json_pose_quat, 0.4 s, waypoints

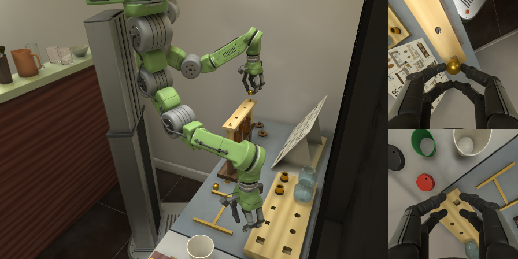R 369 -502 153, 0 0 -100, -48 88 0, 24, tips 19 -20 146, 18 20 147, -18 20 146, -18 -20 147. L 474 174 312, 6 4 -100, -57 82 0, 23, tips 18 19 146, 18 -20 147, -18 -6 142, -18 6 142. Base. Camera 277 -1140 878, -7 86 -51, 100 5 -6
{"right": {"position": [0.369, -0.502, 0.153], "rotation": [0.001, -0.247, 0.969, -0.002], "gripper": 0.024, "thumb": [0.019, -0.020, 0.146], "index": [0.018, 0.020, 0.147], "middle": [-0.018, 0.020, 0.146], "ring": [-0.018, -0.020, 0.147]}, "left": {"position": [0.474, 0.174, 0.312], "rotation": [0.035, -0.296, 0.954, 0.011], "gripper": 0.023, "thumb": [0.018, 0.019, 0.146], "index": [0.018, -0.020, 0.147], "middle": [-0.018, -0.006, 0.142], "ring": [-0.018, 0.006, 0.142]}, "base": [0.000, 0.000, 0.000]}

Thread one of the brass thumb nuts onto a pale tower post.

{"right": {"rotation": [0.000, -0.247, 0.969, -0.003]}, "left": {"position": [0.474, 0.175, 0.312], "rotation": [0.034, -0.296, 0.954, 0.011], "gripper": 0.009, "thumb": [0.018, 0.005, 0.141], "index": [0.018, 0.001, 0.139], "middle": [-0.018, 0.000, 0.139], "ring": [-0.018, 0.002, 0.139]}, "base": [0.001, 0.001, 0.000]}
